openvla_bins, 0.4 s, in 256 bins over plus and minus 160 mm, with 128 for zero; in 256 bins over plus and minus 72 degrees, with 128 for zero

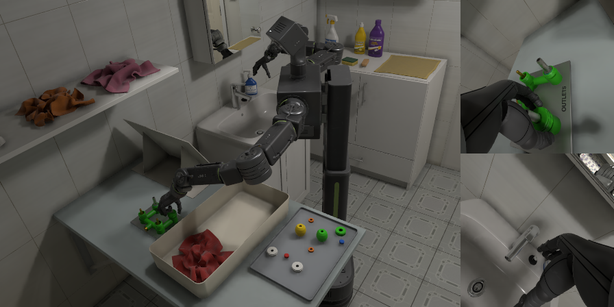R 176 -438 2118, 11 83 55, -80 -25 54, 81, tips 13 -10 103, 18 89 104, 3 90 105, -11 90 102, -24 88 86. L -227 229 1483, 13 82 55, 99 -9 -11, 41, tips 13 -12 105, 20 -66 105, 5 -66 105, -9 -34 53, -18 -33 48. Base. Camera 1038, -11 -82 -55

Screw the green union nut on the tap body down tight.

128 128 128 128 128 128 255 128 128 128 128 128 128 128 128 128 128 128 128 128 128 128 128 128 128 119 63 85 130 128 128 128 128 128 128 128 128 128 128 128 128 128 128 129 128 128 128
